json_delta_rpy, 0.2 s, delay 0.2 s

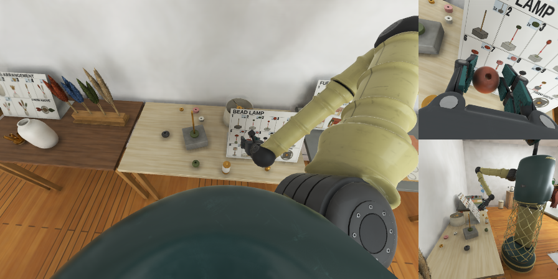R 444 -463 192, 66 -36 -66, -47 -88 1, 52. Base. Head -30 55. Camera 113 -38 921, 50 -29 -82, -50 -87 0

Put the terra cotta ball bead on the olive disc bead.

{"arm": {"position": {"x": 40.7, "y": 36.5, "z": 23.9}, "rotation": {"roll": 0.3, "pitch": 0.0, "yaw": 4.2}, "grip": 0.41}}
